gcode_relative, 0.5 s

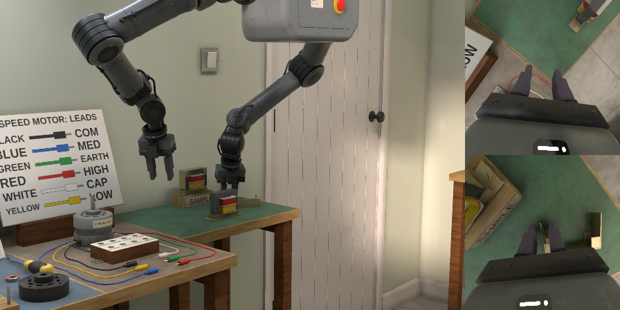R 440 -183 26, 26 -17 -95, -56 -83 0, 26. L 340 194 168, 17 -30 -94, -87 -49 0, 42. Base. Camera -1145 1439 507, 69 -71 -14, -72 -69 0

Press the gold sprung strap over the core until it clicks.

T1 G91 G1 X0.0 Y0.0 Z0.0 A0.0 B0.0 C0.0 S0.0
